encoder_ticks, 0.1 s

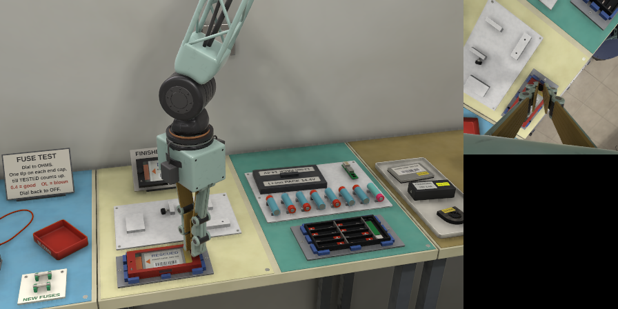R joints 75 49 107 0 24 -57, 230 -727 48, 0 0 -100, 31 95 0, 13. Torso joints 230. Base. Camera 994 -158 768, -75 -47 -48, -53 85 -1
2897,2602,3264,2050,2325,1405,13,230,0,0,2048

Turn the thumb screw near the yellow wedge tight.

2897,2601,3266,2049,2321,1642,10,230,0,0,2048
